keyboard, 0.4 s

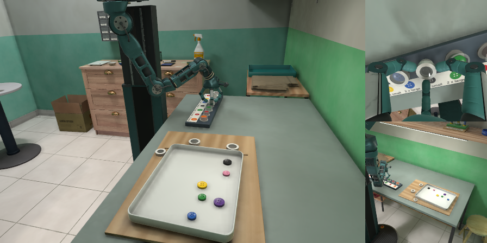R 147 462 1288, 0 100 0, -89 0 -45, 43, tips 0 -30 137, 26 15 137, -25 15 137. Base. Camera 509, -2 41 91, 100 4 0

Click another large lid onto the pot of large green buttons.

> a1 r4 s1 z11 thumb 0 -2 3 index 2 0 2 middle -2 2 3
